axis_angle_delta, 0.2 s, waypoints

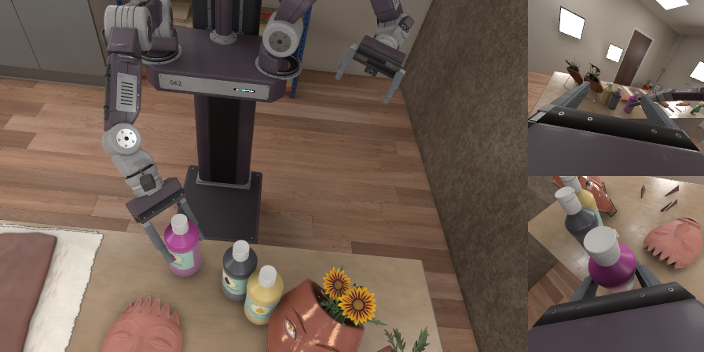R 670 6 92, 47 52 -71, 74 -67 0, 71. L 350 376 338, 91 -40 -8, -38 -91 14, 110. Camera 1074 141 836, -65 3 -76, -6 99 9

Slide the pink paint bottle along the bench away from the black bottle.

right position: 0.3 -4.0 0.1; rotation: 0.28 -0.34 -0.90 0.1; gripper: 6.0
left position: 0.0 0.0 0.0; rotation: 0.67 -0.70 0.25 0.1
